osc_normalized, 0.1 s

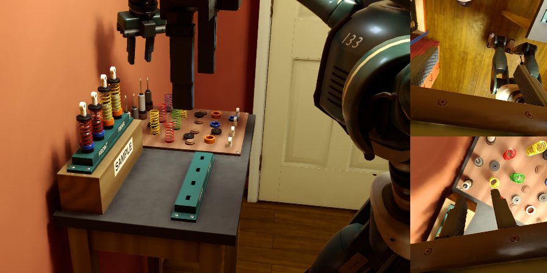R 598 -259 223, 17 -19 -97, -73 -68 0, 36. L 318 364 388, 0 0 -100, 0 -100 0, 110. Base. Camera 218 835 547, 17 -89 -43, -98 -19 1

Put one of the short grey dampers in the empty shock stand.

[0.004, -0.004, -0.004, -0.003, -0.003, -0.004, 0.35, 0.000, 0.002, 0.000, 0.000, 0.000, 0.000, -1.00, 0.000, 0.000, 0.000]
